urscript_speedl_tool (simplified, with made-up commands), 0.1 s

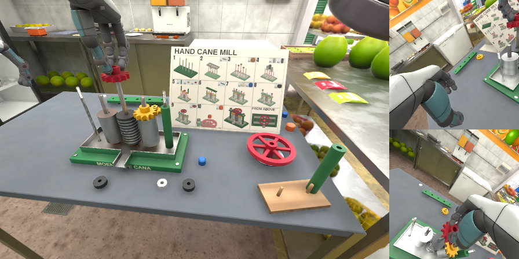R -203 117 431, 0 100 -1, 15 1 99, 16, tips 22 41 152, 34 76 155, 8 80 154. L -534 183 468, 0 100 1, -38 1 -92, 62, tips 21 -17 153, 34 -99 155, 9 -99 154. Base. Head 7 36. Camera 397, 0 59 81, 100 0 0

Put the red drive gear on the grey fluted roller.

right: speedl(in_tool([0.001, 0.001, 0.017, 0.00, 0.00, 0.00]), a=5)
right: rq_move(252)
right: set_thumb([0.000, 0.000, 0.000])
right: set_index([0.000, 0.000, 0.000])
right: set_middle([0.000, 0.000, 0.000])
left: speedl(in_tool([0.000, 0.000, 0.000, 0.00, 0.00, 0.00]), a=5)
left: rq_move(122)
left: set_thumb([0.000, 0.000, 0.000])
left: set_index([0.000, 0.000, 0.000])
left: set_middle([0.000, 0.000, 0.000])
set_base([0.000, 0.000, 0.00])
set_head([0.00, 0.00])
